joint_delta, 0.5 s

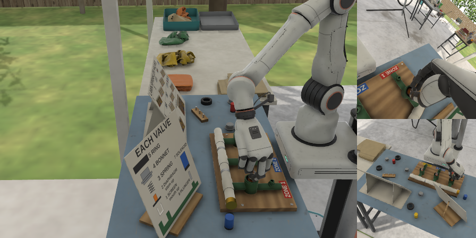R joints -26 -1 134 21 59 -126, 336 236 957, 6 -15 -99, -34 93 -16, 10, tips 22 49 177, 34 81 178, 9 81 178, -14 58 86, -31 57 78. Torso joints 541. Base. Camera 561 1189 1723, 2 -86 -51, -100 -2 -1

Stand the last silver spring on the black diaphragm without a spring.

R528511504532519441490t501504499i500498499m500497499r500500500l501500500 B500500500
